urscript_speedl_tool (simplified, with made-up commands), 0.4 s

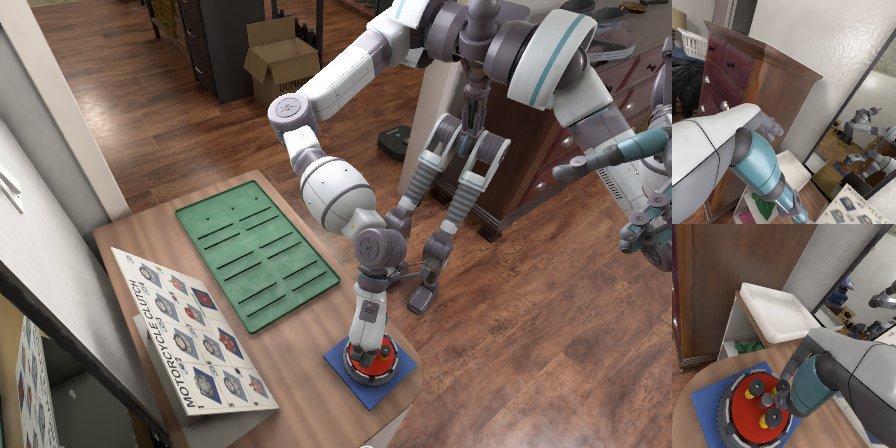R 106 807 361, -1 100 -4, -30 -4 -95, 8, tips 20 38 153, 24 75 154, 9 56 78. L 381 342 381, -82 54 -19, -17 9 98, 119, tips 21 14 152, 30 -130 154, 6 -130 154. Base. Camera 899, 4 73 68, 100 -5 0

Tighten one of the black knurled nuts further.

right: speedl(in_tool([0.000, 0.000, 0.000, 0.00, -0.01, 0.32]), a=5)
right: rq_move(255)
right: set_thumb([0.002, 0.000, -0.001])
right: set_index([0.000, 0.002, 0.003])
right: set_middle([0.000, 0.000, 0.000])
left: speedl(in_tool([0.000, 0.000, 0.000, 0.00, 0.00, 0.00]), a=5)
left: rq_move(0)
left: set_thumb([0.000, 0.000, 0.000])
left: set_index([0.000, 0.000, 0.000])
left: set_middle([0.000, 0.000, 0.000])
set_base([0.000, 0.000, 0.000])
